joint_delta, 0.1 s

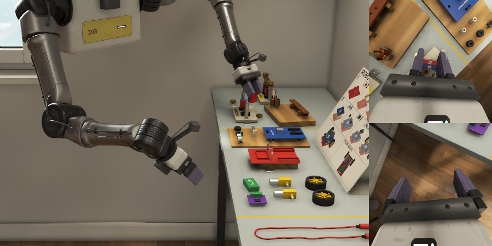R joints 33 13 -15 71 59 -88 112, 596 -153 906, 6 66 -74, 99 -15 -5, 94. L joints 60 98 -110 119 5 -16 -104, 334 502 931, 63 -10 -77, -15 -99 0, 29. Torso joints 440. Base. Camera 1554 -1152 1557, -65 68 -35, 72 69 0

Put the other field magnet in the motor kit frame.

R500500500499500501499500 L445497543479548578386471 B500500500
